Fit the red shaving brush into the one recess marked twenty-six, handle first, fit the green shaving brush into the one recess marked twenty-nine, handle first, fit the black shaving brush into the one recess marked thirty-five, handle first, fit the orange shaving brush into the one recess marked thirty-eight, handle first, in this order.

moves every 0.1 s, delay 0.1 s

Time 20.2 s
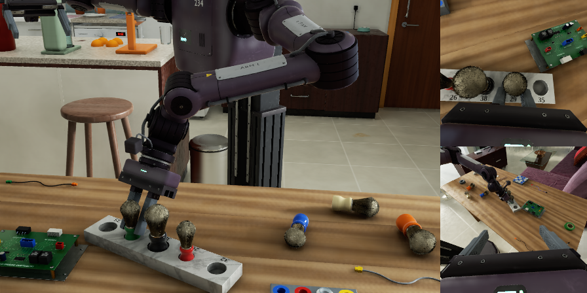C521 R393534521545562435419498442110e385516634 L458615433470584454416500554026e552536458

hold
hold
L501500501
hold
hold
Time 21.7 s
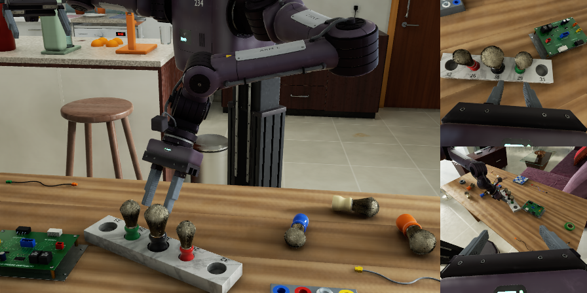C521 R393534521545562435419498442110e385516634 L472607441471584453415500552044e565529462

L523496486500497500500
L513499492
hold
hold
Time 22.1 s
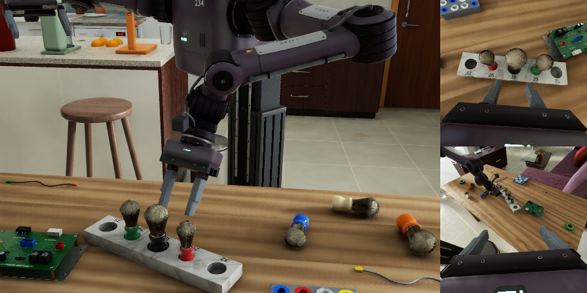C521 R393534521545562435419498442110e385516634 L479606437473584453413500550052e571525465

L500499501
hold
hold
L496504494
L492509486
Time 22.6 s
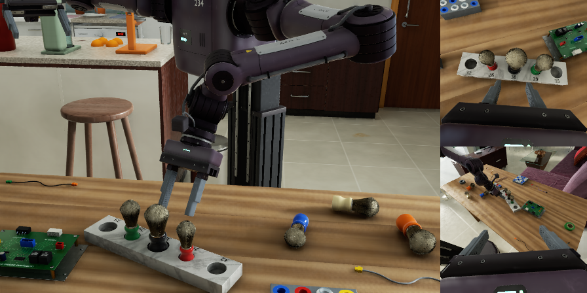C521 R393534521545562435419498442110e385516634 L478606437473584453413500550052e570526465

L489513482
L489513481
L490512484
L493509487
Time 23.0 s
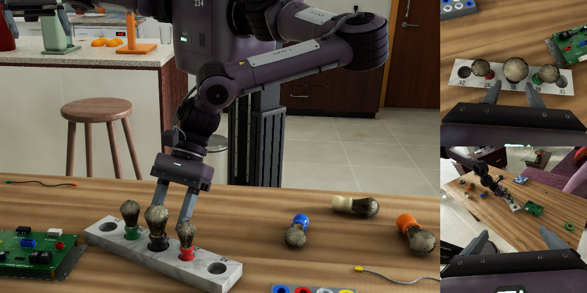C521 R393534521545562435419498442110e385516634 L474612428473584453413500550052e565530462

L495506491
L496503495
L498501498
hold
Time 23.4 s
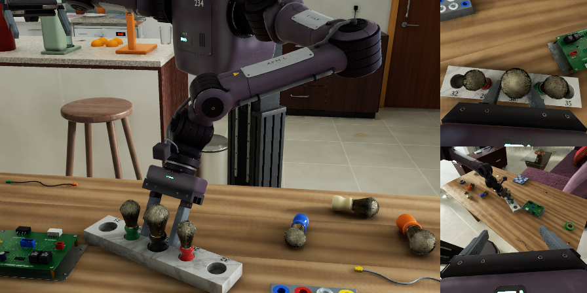C521 R393534521545562435419498442110e385516634 L471615425473584453413500550052e563531461

hold
L501499501500500500460
L501499501500500500460
L501499501500500500460
L500499501500500500460
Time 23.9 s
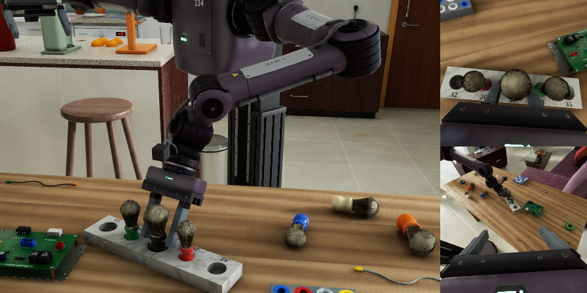C521 R393534521545562435419498442110e385516634 L471615425473584453413500550034e563531461

L500499501500500500466
hold
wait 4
L501489501
L501478502
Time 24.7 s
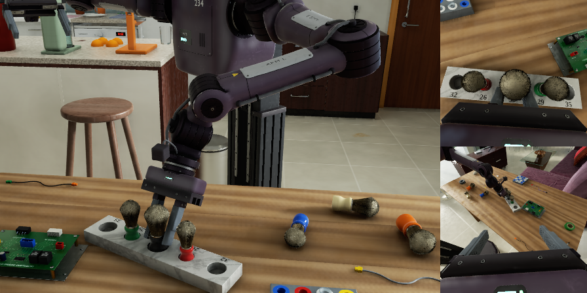C521 R393534521545562435419498442110e385516634 L471615425473584453413500550031e563531461

L502471512500501500500
L503471524500502500500
L500479536499502500500
L494489543500502499500e489502493
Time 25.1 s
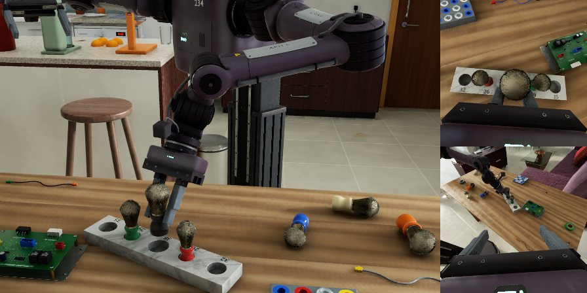C521 R393534521545562435419498441110e385516634 L472603431471584453414499552031e566528462

L480495541500503500500e473507488
L468498532500503500500e460513484
L459502517500502499500e450518484
L456504501500502500500
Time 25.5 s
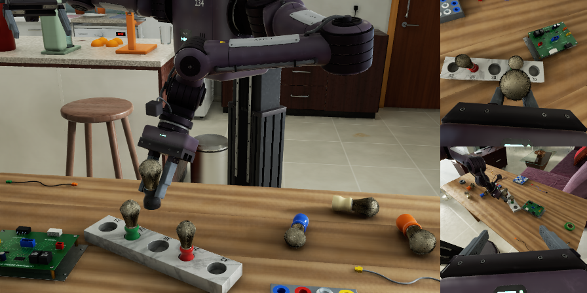C521 R393534521545562435419498442110e385516634 L461602447470584455417500555031e550533456

L459507490500503500500
L467510484
L480514488500501501500
L493517495500501501500
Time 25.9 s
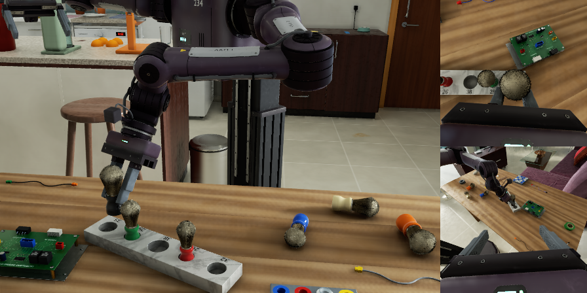C521 R393534521545562435419498442110e385516635 L445606442469584456418500557031e538538455

L500511499
hold
hold
hold
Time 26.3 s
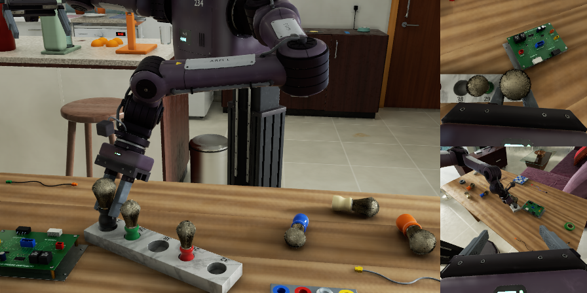C521 R393534521545562435419498442110e385516635 L444610441468584456419500558031e539539455

hold
L500501500
L500502500
L501503500
L501504501
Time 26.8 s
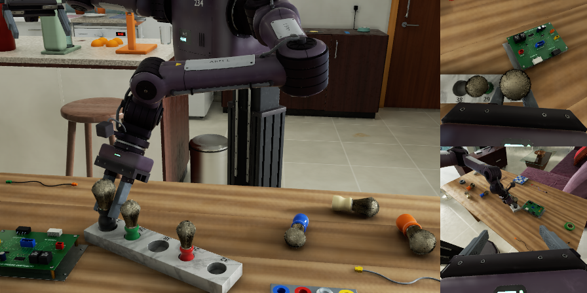C521 R393534521545562435419498442110e385516635 L444611441468584456419500558031e539539455

L501505501
L501505501
L501505501
L501505500
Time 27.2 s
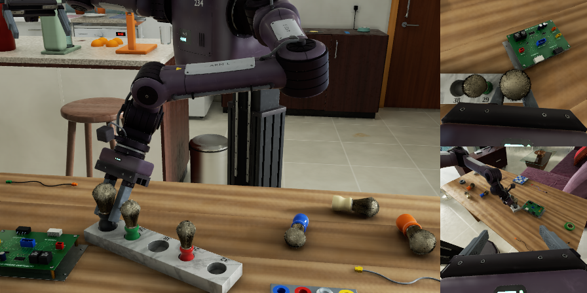C521 R393534521545562435419498442110e385516634 L444613441468584456419500558031e539540455

L501505500
L501503501
hold
hold
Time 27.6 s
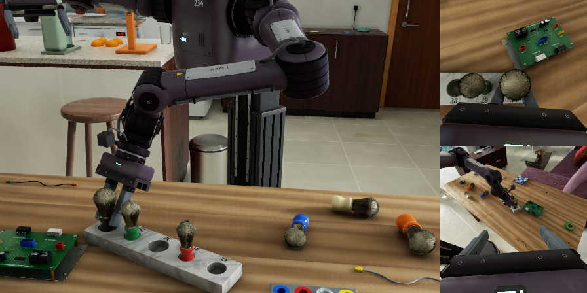C521 R393534521545562435419498442110e385516634 L444615441468584456419500558031e539540455

L501500501500500500515
hold
hold
hold
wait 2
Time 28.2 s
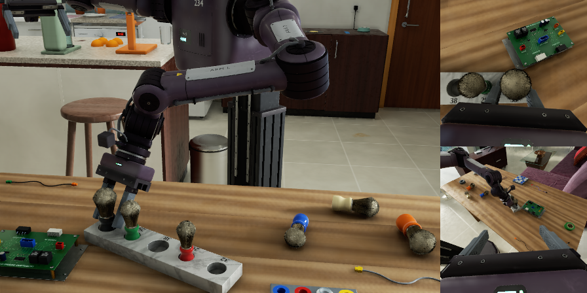C521 R393534521545562435419498442110e385516634 L444615441468584456419500558046e539540455

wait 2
L506494509
L514488518
L523483524
L531481526501499499503
